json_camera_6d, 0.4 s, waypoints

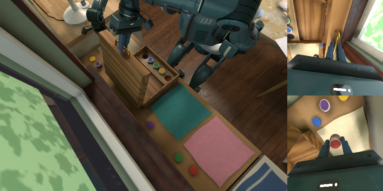R -228 -311 877, 4 36 93, -43 -84 34, 36. L -83 -196 568, -26 60 76, -73 39 -56, 10. Base. Camera 829, -10 -34 -93
{"right": {"position": [-0.228, -0.311, 0.877], "rotation": [-0.903, 0.412, -0.118, -0.427, -0.838, 0.339], "gripper": 0.036}, "left": {"position": [-0.083, -0.196, 0.568], "rotation": [0.630, 0.699, -0.339, -0.732, 0.389, -0.560], "gripper": 0.010}, "base": [0.000, 0.000, 0.000]}

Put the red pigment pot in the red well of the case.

{"right": {"position": [-0.228, -0.311, 0.877], "rotation": [-0.903, 0.413, -0.118, -0.427, -0.838, 0.339], "gripper": 0.026}, "left": {"position": [-0.130, -0.161, 0.553], "rotation": [0.624, 0.705, -0.337, -0.687, 0.290, -0.666], "gripper": 0.008}, "base": [0.000, 0.000, 0.000]}
